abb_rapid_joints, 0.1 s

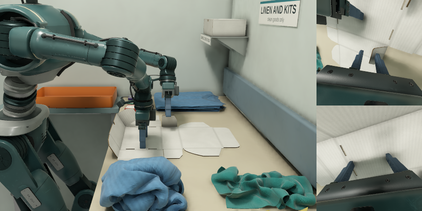R joints 84 20 -114 100 -101 66 -93, 397 -51 15, 1 0 -100, 6 100 0, 94. L joints 66 33 -79 87 85 -69 49, 495 76 69, 0 -38 -92, 2 92 -38, 34. Torso joints 413. Base. Camera 410 -1098 455, 4 96 -28, 100 -4 0
T_ROB_R: MoveAbsJ [84.0,20.2,-113.8,99.9,-101.2,65.7,-93.0], vmax, fine, tool0;
T_ROB_R: g_MoveTo 94.0;
T_ROB_L: MoveAbsJ [66.3,33.1,-78.7,87.3,84.7,-69.5,48.7], vmax, fine, tool0;
T_ROB_L: g_MoveTo 34.3;
Set_torso [412.9];
Set_base [0.0,0.0,0.0];

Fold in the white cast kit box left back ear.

T_ROB_R: MoveAbsJ [83.0,20.4,-114.3,99.5,-101.6,64.6,-93.5], vmax, fine, tool0;
T_ROB_L: MoveAbsJ [62.0,32.0,-77.2,84.3,87.1,-63.5,44.0], vmax, fine, tool0;
Set_base [-0.1,0.0,0.0];
